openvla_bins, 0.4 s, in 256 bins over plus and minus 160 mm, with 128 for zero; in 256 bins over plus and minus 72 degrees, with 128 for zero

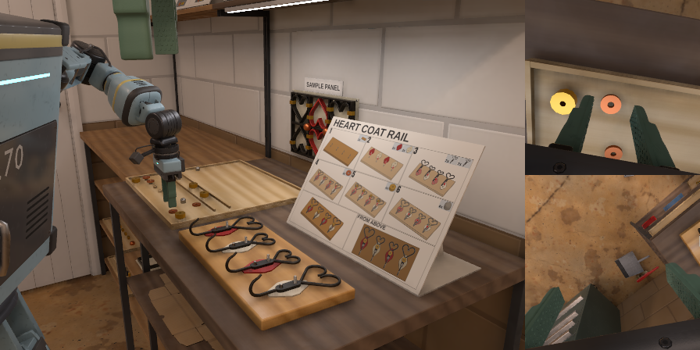R -87 -107 360, 2 96 29, -4 -29 96, 110. L -252 68 1225, 2 96 29, -44 -25 86, 41. Base. Camera 457, -2 -96 -29

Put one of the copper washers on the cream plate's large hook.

128 128 128 128 128 128 255 122 131 135 128 125 127 94 128 128 128
